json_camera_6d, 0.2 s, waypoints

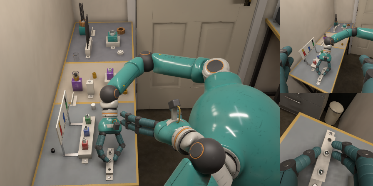R -108 238 1097, 3 100 -10, -89 -2 -46, 20, tips 0 -19 145, 12 18 146, -12 18 147. L 28 57 792, -45 -30 84, 89 -15 43, 126, tips 0 75 145, 12 -74 147, -12 -74 147. Base. Camera 937, 0 -75 -66
{"right": {"position": [-0.108, 0.238, 1.097], "rotation": [0.460, -0.098, -0.882, -0.887, -0.020, -0.460], "gripper": 0.020, "thumb": [0.000, -0.019, 0.145], "index": [0.012, 0.018, 0.146], "middle": [-0.012, 0.018, 0.147]}, "left": {"position": [0.028, 0.057, 0.792], "rotation": [0.005, -0.944, -0.330, 0.891, -0.146, 0.431], "gripper": 0.126, "thumb": [0.000, 0.075, 0.145], "index": [0.012, -0.074, 0.147], "middle": [-0.012, -0.074, 0.147]}, "base": [0.000, 0.000, 0.000]}

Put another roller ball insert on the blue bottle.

{"right": {"position": [-0.108, 0.242, 1.100], "rotation": [0.453, -0.102, -0.886, -0.891, -0.021, -0.454], "gripper": 0.012, "thumb": [0.000, -0.015, 0.145], "index": [0.012, 0.014, 0.146], "middle": [-0.012, 0.012, 0.146]}, "left": {"position": [0.028, 0.056, 0.792], "rotation": [0.003, -0.944, -0.330, 0.891, -0.148, 0.430], "gripper": 0.126, "thumb": [0.000, 0.075, 0.145], "index": [0.012, -0.074, 0.147], "middle": [-0.012, -0.074, 0.147]}, "base": [0.000, 0.000, 0.000]}
